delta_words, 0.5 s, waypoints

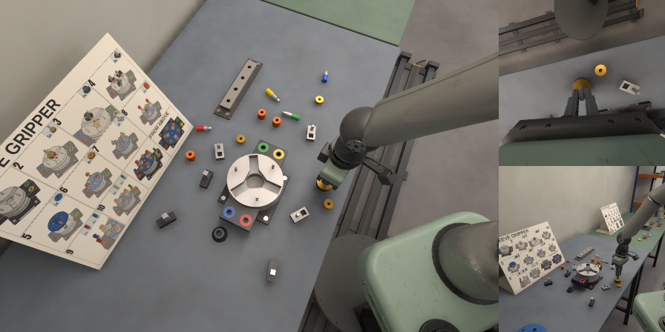R 196 632 242, 0 100 0, -56 0 -83, 11. Base. Camera 686, 1 92 39, 100 -1 0

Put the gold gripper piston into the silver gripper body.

R left 15 up 64 near 1 cw 1 close 11 B500500500
